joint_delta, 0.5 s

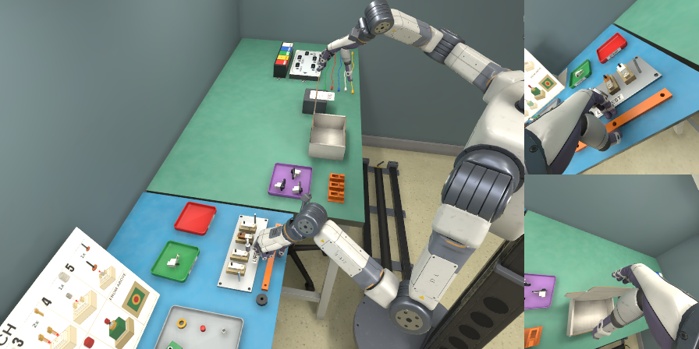R joints 93 35 -68 99 -117 95 -122, 599 -126 374, 0 0 -100, 100 0 0, 96, tips 15 -12 123, 21 106 124, 4 106 125, -13 107 122, -28 104 102. L joints -5 13 12 119 1 -83 24, 452 370 15, -1 -2 -100, -86 -51 2, 30, tips 15 -24 124, 23 -70 126, 6 -69 125, -10 -40 64, -22 -40 57. Torso joints 719. Camera 81 846 886, 48 -56 -67, -76 -66 0

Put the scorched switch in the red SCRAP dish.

L511504502516502472499499t500500500i500500500m500500500r500500502l500500502
